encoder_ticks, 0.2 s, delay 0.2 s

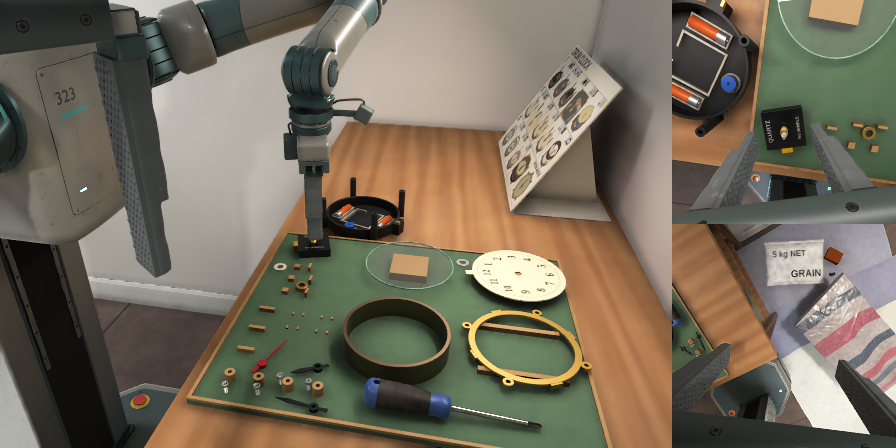R joints 150 71 -116 105 -63 116 -109, 426 -488 349, 0 0 -100, -58 -82 0, 128. L joints 108 34 -109 136 -86 73 116, 413 128 64, 0 0 -100, 30 -95 0, 64. Torso joints 619. Base. Camera 626 -665 508, -19 86 -48, 98 21 0
3760,2860,727,3243,1328,3362,804,128,3278,2435,802,3594,1072,2878,3371,64,619,0,0,2048

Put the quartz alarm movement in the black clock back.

3760,2860,727,3244,1328,3362,804,128,3241,2429,782,3594,1019,2869,3392,64,619,0,0,2048
